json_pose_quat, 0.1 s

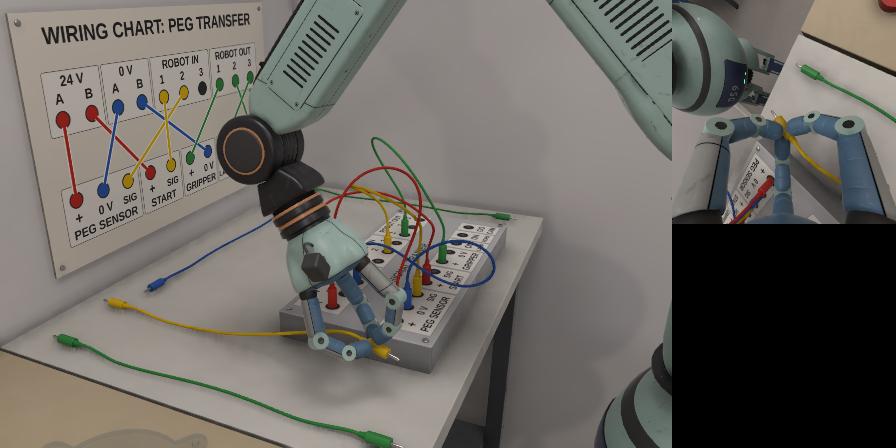R 302 54 70, -56 10 -82, 81 -13 -57, 8, tips 0 -10 130, 12 5 132, -12 5 132. Base. Camera 139 612 436, 33 -87 -36, -94 -35 -1
{"arm": {"position": [0.302, 0.054, 0.070], "rotation": [0.229, -0.727, -0.619, 0.190], "gripper": 0.008, "thumb": [0.000, -0.010, 0.130], "index": [0.012, 0.005, 0.132], "middle": [-0.012, 0.005, 0.132]}, "base": [0.000, 0.000, 0.000]}

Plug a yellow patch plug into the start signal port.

{"arm": {"position": [0.301, 0.054, 0.116], "rotation": [0.230, -0.727, -0.618, 0.191], "gripper": 0.000, "thumb": [0.000, -0.009, 0.130], "index": [0.002, 0.003, 0.125], "middle": [-0.002, 0.003, 0.126]}}
